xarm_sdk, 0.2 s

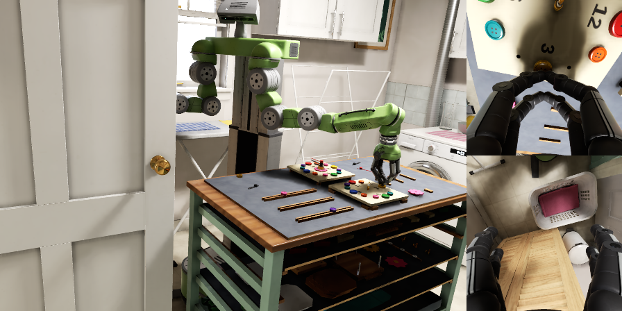R 477 -343 77, 0 0 -100, 49 87 1, 126, tips 18 -74 147, 18 74 147, -18 74 147, -18 -74 147. L -13 744 58, -12 3 -99, -8 -100 -2, 0, tips 18 7 145, 18 -5 145, -18 -5 147, -18 6 147. Base. Camera 1427 1282 522, -71 -65 -27, -69 72 6
right.set_servo_cartesian([476.7, -343.4, 77.4, 179.7, 0.0, 150.5])
right.set_gripper_position(850)
right.move_thumb(18.4, -73.9, 146.6)
right.move_index(18.4, 73.7, 146.7)
right.move_middle(-18.4, 73.7, 146.7)
right.move_ring(-18.4, -73.8, 146.6)
left.set_servo_cartesian([-13.1, 743.9, 57.7, -178.9, 7.0, -4.2])
left.set_gripper_position(0)
left.move_thumb(18.3, 6.8, 144.6)
left.move_index(18.4, -4.9, 144.8)
left.move_middle(-18.4, -5.4, 147.2)
left.move_ring(-18.4, 5.6, 147.0)
base.move(0.0, 0.0, 0.0)

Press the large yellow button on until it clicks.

right.set_servo_cartesian([476.7, -340.3, 79.4, 179.9, 0.1, 150.5])
right.move_thumb(18.4, -73.8, 146.7)
right.move_index(18.4, 73.6, 146.7)
right.move_middle(-18.4, 73.6, 146.7)
right.move_ring(-18.4, -73.7, 146.6)
left.set_servo_cartesian([-12.9, 743.8, 38.6, -179.8, 8.1, -3.9])
left.move_thumb(18.3, -2.7, 141.1)
left.move_index(18.4, 9.5, 137.9)
left.move_middle(-18.4, 12.8, 137.4)
left.move_ring(-18.4, -12.5, 137.2)
base.move(0.0, 0.1, 0.0)
